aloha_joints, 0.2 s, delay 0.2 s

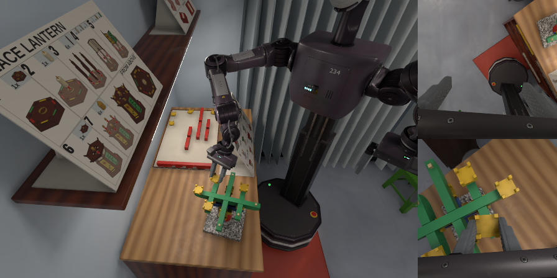R joints 83 38 -94 93 -65 -24 -46, 577 -153 1047, 41 5 -91, 12 -99 0, 34. L joints 158 37 -148 94 -82 48 124, 458 305 1337, 0 1 -100, 0 -100 -1, 110. Torso joints 875. Base. Camera 981 235 1806, -50 -52 -69, -70 71 -3
[2.750, 0.644, -2.587, 1.649, -1.440, 0.830, 2.157, 1.00, 1.446, 0.658, -1.637, 1.617, -1.137, -0.415, -0.812, 0.30, 0.875, 0.000, 0.000, 0.000]

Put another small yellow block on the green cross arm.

[2.752, 0.642, -2.586, 1.648, -1.442, 0.833, 2.156, 1.00, 1.464, 0.455, -1.649, 1.575, -1.134, -0.390, -0.863, 0.00, 0.874, 0.000, 0.000, 0.000]
